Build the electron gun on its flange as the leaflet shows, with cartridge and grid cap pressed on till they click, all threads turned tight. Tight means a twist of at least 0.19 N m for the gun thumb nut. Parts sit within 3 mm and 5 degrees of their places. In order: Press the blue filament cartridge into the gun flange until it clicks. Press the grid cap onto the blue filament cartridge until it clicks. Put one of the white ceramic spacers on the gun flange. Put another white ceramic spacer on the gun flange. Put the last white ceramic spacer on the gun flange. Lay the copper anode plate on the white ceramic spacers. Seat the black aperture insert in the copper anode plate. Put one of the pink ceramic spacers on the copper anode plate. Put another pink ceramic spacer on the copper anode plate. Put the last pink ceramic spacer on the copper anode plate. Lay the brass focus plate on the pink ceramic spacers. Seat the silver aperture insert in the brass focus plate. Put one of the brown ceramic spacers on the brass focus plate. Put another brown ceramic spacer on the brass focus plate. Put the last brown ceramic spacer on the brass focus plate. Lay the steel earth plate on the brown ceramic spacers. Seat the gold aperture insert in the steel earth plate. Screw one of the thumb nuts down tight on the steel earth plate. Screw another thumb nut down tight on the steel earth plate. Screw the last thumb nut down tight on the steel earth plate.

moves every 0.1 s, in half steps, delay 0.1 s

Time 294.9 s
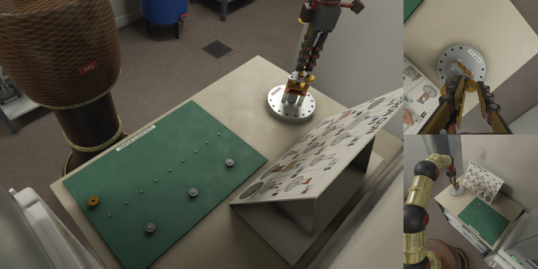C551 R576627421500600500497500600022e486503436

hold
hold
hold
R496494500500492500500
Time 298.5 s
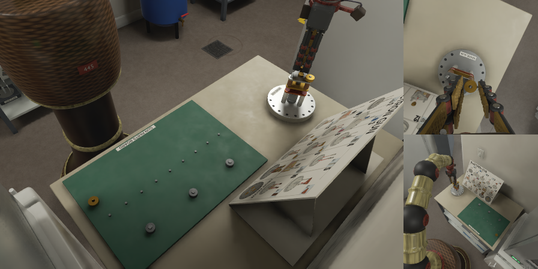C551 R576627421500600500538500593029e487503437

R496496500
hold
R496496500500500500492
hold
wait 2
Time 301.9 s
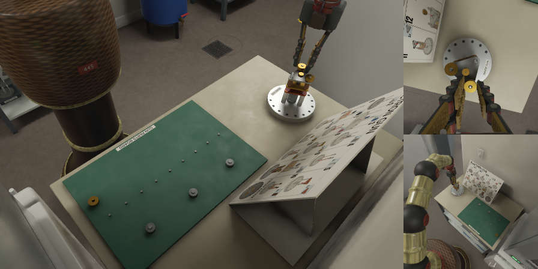C551 R576628421500600500418500558022e487503436

R498496500498612500500
R498496500500610500500
R496496500500586498500
R496494500500542498500
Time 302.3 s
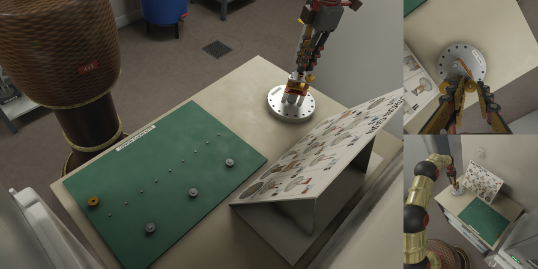C551 R576628421500600500486500599022e487503436

hold
hold
R496494500500500500510
R496494500500500500506
hold
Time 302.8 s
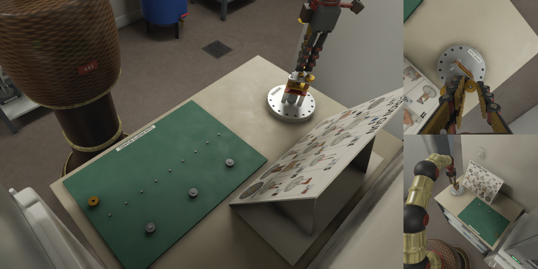C551 R576628421500600500496500600022e486502436

hold
R496496500500492500500
R496494500500454500500
R496490500500412500500
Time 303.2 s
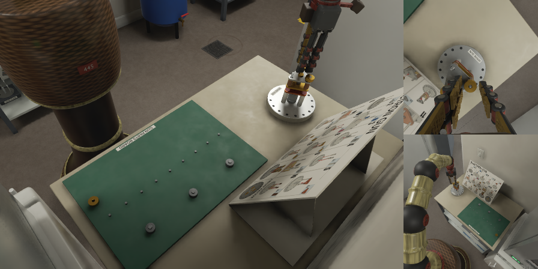C551 R576627421500600500490500599029e486502436

R496490500500392500500
R496492500500390500500
R496494500500390500500
R498496498500388500500
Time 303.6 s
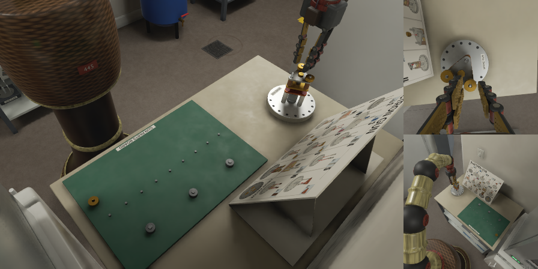C551 R576626421500600500422500562029e486502437

R498496498502388500500
R496496500502390500500
R496496500500390500500
R496496500500390500500
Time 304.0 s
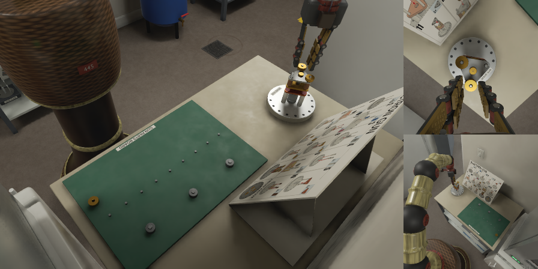C551 R576626421500600500401500484029e486502437

R496496500502388500500
R496496500502388500500
R496496500500390498500
R496496500500390498500
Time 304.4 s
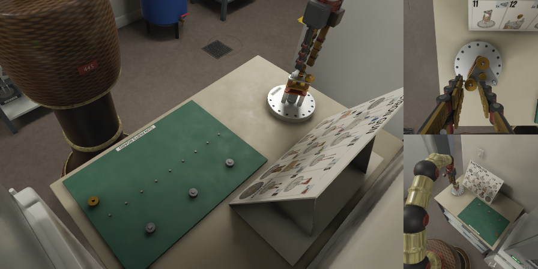C551 R576626421500600500438500422029e486502436

R496494500500390500500
R496496500500390500500
R498496500500388500500
R496496500500388500500
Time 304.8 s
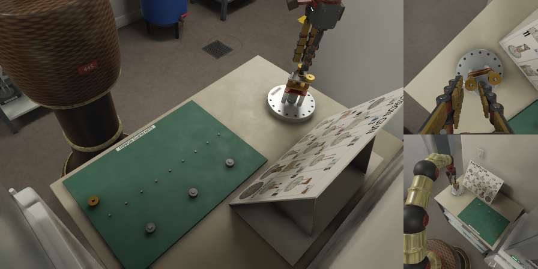C551 R576626421500600500526500403029e486502437

R496494500500390500500
R496496500500390500500
R496496500502390500500
R496496500502390500500
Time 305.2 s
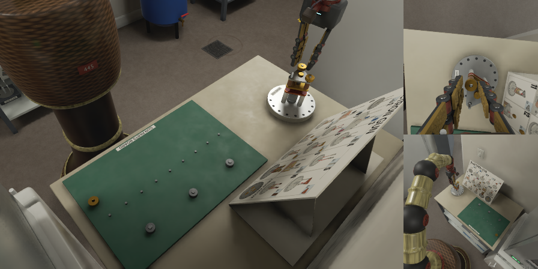C551 R576626421500600500589500455029e486502436

R498496498500388498500
R498496500500388498500
R496498502500390500500
R496502500500390500500
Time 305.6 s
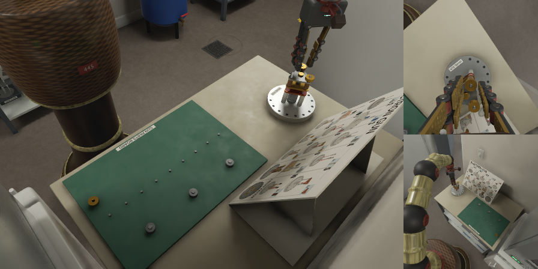C551 R576627421500600500593500536029e486502437

R496502500500390500500
R496498500502396500500
R496496500502434500500
hold
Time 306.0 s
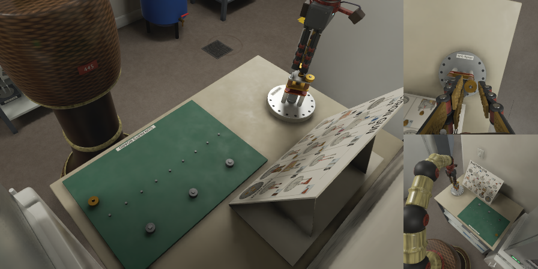C551 R576627421500600500542500591029e487503436

hold
hold
R496496500500500498492
hold
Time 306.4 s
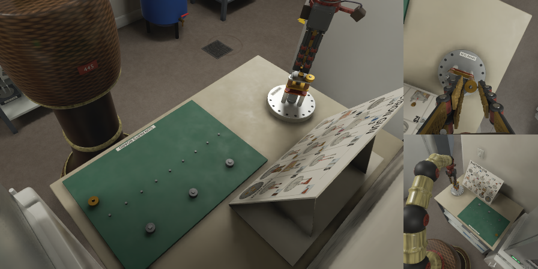C551 R576628421500600500538500592029e486503436

hold
hold
hold
hold
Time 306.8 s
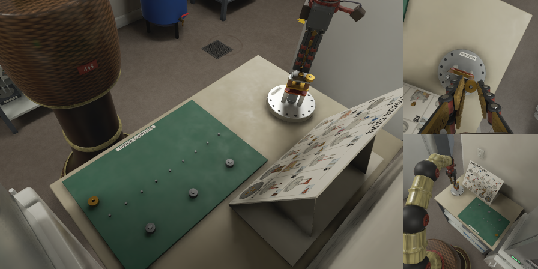C551 R576628421500600500538500592023e486502436

R496494500500526500495
R496494500500570500500
R496494500498600500500
R496494500498610500500
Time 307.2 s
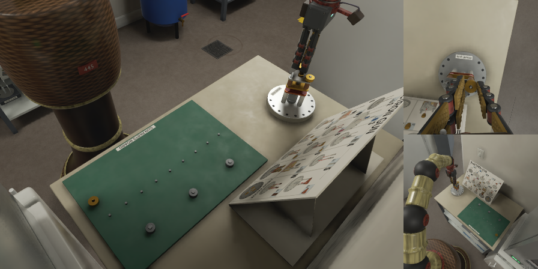C551 R576628421500600500574500567023e486502436

R496494500500610500500
R496494500500610500500
R496494500500612500500
R496496500500612500500
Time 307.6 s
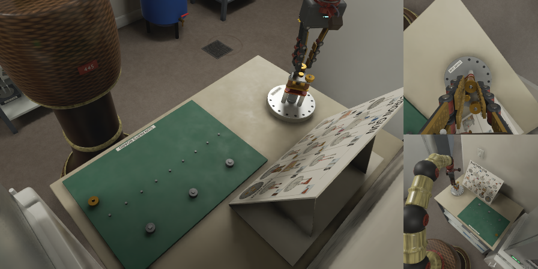C551 R576628421500600500599500490023e486502437

R496494500500610500500
R496494500500610500500
R496494500500612500500
R496494500500612500500
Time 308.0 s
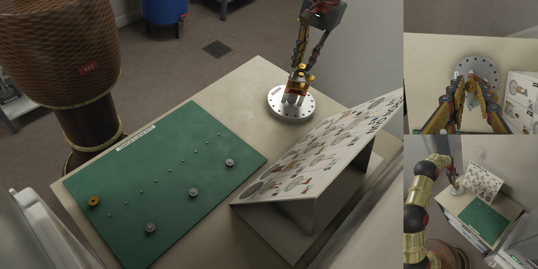C551 R576628421500600500559500419023e486502437

R496494500500612500500
R494496501500610500500
R494496501500610500500
R494494501500612500500
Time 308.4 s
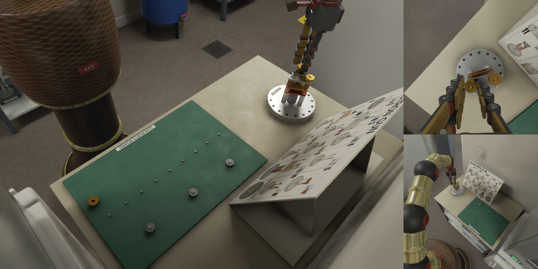C551 R576628420500600500480500402023e486502436

R494494501500612500500
R494494501500610500500
R494494501500610500500
R494496501500612500500
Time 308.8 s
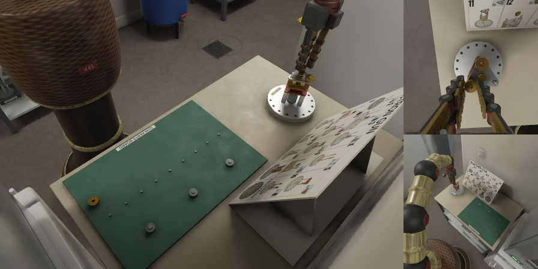C551 R576628420501600500414500449023e486502436

R496496502500612500500
R496494502500612502500
R496494502500610500500
R496496502500610500500
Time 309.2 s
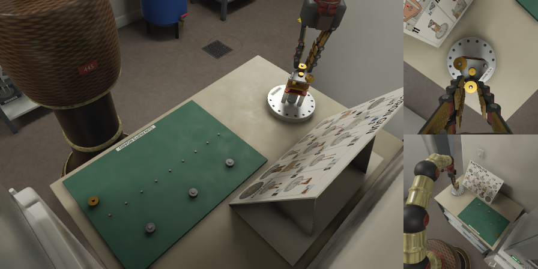C551 R576628420500600500405500531023e486503436

R496496502500612500500
R496496502500612500500
R496496500500610500500
R496496500500610500500
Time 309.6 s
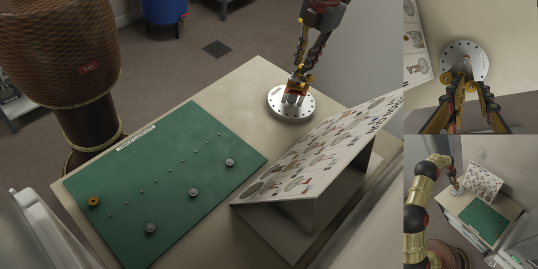C551 R576628420500600500459500591023e486503436

R496496500500586500500
R496496500500542500500
hold
hold
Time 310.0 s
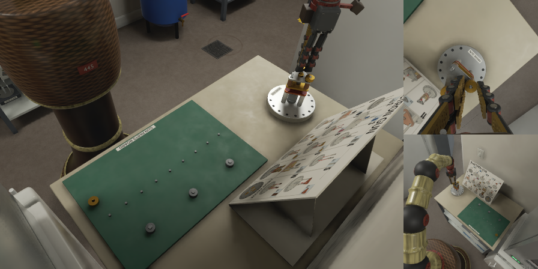C551 R576628420500600500497500600023e486503436

R496494500500500500510
R496494500500500500506
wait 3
R498496500
R498496500500492500500
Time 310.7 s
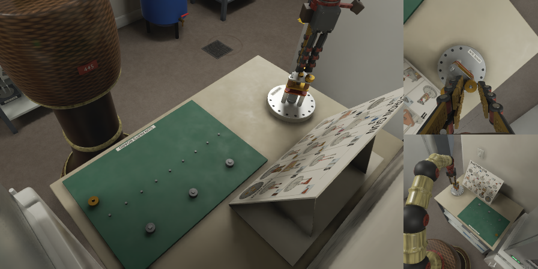C551 R576627421500600500497500600029e486503436

R496492500500454500500
R496488500500412500500
R496490500500392500500
R496494500500388500500
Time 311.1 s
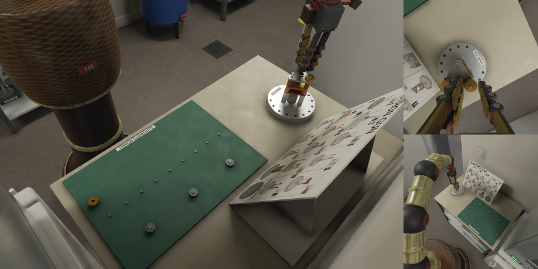C551 R576627420500600500454500589029e486502436

R498496500500388500500
R498496500502390500500
R496496500502390500500
R496496500500388498500
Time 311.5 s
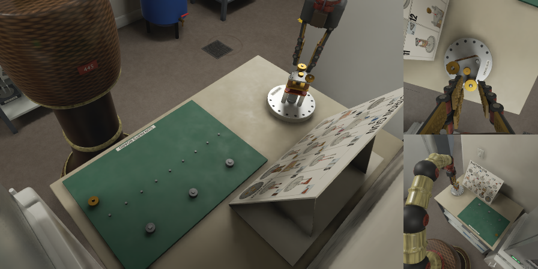C551 R576627421500600500403500526029e486502436

R496496500500388498500
R496494500500390500500
R496496500500390500500
R496496500500388500500
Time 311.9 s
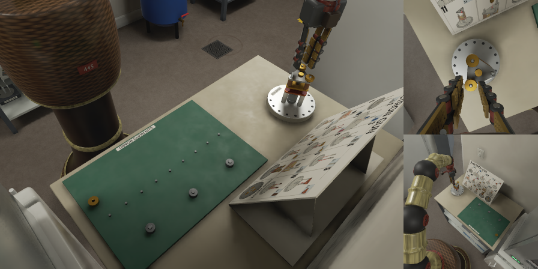C551 R576627421500600500411500454029e486502437

R496496500500388500500
R496496500500388500500
R496500500500390500500
R496502500500390500500
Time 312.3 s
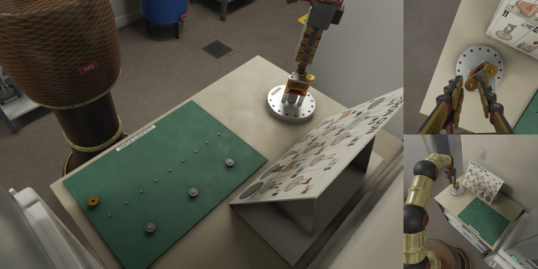C551 R576627421500600500485500401029e486502437

R496502500500388500500
R496498500500396500500
R496496500500436500500
R496494500500478500500
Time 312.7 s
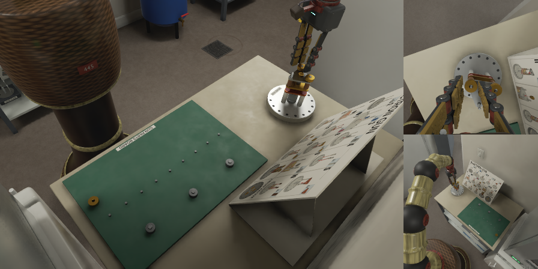C551 R576628421500600500558500419029e486503437

R498496500500496500500
R498496500
hold
R496496500500502500471
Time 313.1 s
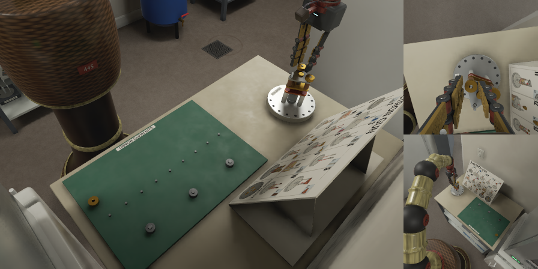C551 R576628421500600500562500422029e487503437

hold
hold
hold
hold
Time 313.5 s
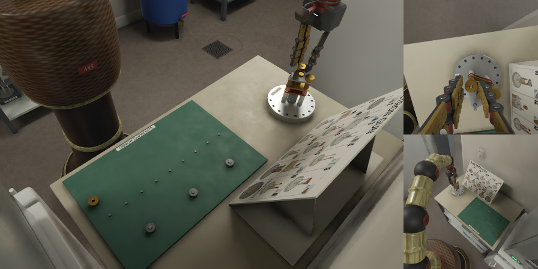C551 R576628421500600500561500421027e487503437

hold
hold
hold
hold
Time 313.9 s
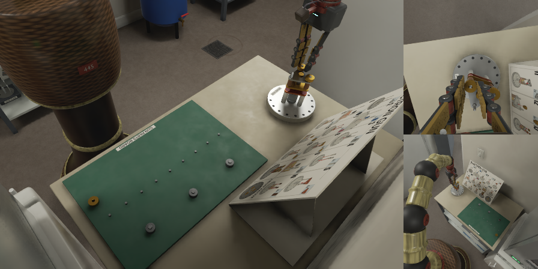C551 R576628420500600500561500421022e487503437

hold
R494494501500506500500
R494494501500540500500
R494494501500578500500
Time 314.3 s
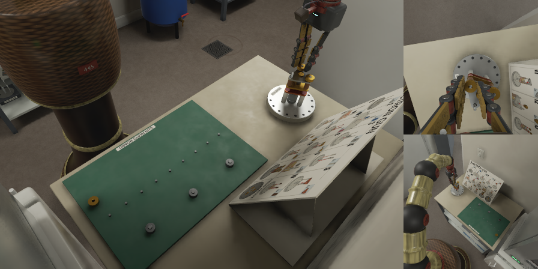C551 R576628420500600500551500414022e486503437

R494494501500594500500
R494494501500598500500
R496494500500600500500
R496494502500600500500
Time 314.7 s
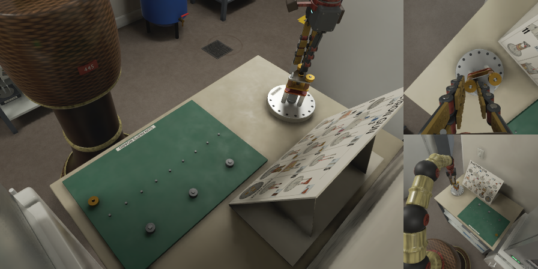C551 R576628420500600500482500402022e486503436

R496494502500598500500
R496494502500598500500
R496494502498598500500
R496494502498598500500
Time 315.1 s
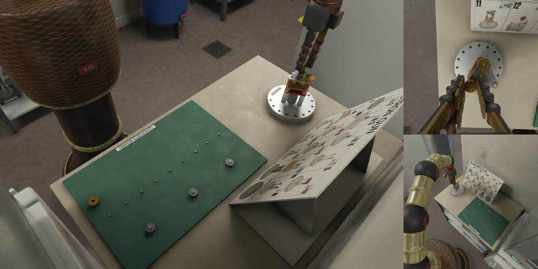C551 R576628420500600500420500439022e486503436

R496494502500598500500
R496494502500598500500
R496494500500600500500
R496494500500596500500
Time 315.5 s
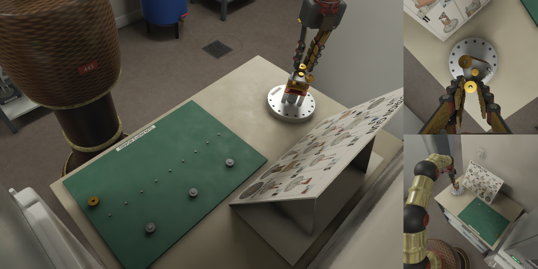C551 R576628420500600500400500508022e486503437

R496494500500580500500
R498494502500560500500
R498496500500534498500
R498496500500512498500
